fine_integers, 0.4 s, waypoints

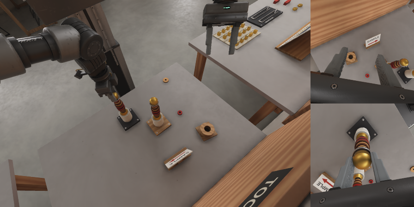R 359 -111 252, 0 0 -100, -89 46 0, 33. L 580 221 435, 53 -47 -71, -67 -75 0, 55. Base. Camera 788 -123 756, -48 22 -85, 57 81 -11
35885,-11075,25206,16345,-26808,-25,3274,57967,22069,43542,25020,-9577,10314,5517,0,0,0

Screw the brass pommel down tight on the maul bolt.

35846,-11085,25000,10408,-29628,-6,4650,58004,22098,43507,25017,-9574,10310,5517,-1,1,0
